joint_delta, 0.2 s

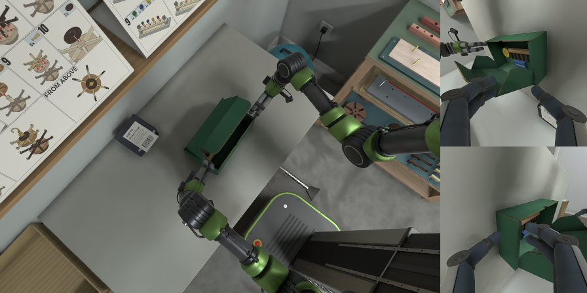R joints 16 7 87 10 -86 -110, 525 -224 87, 9 73 -67, -17 68 72, 40, tips 0 -29 146, 12 28 147, -12 28 146. L joints -1 -5 113 6 -80 -87, 527 102 181, 35 -72 -59, 29 69 -67, 58, tips 0 38 146, 12 -37 146, -12 -37 146. Torso joints 788. Base. Camera 336 222 1159, 18 -22 -96, -78 -63 -1

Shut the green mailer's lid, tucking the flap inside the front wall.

R485570406478435514501t500500500i500501500m500500500 L516583477551412408501t500501500i500499500m500499500 B500500500
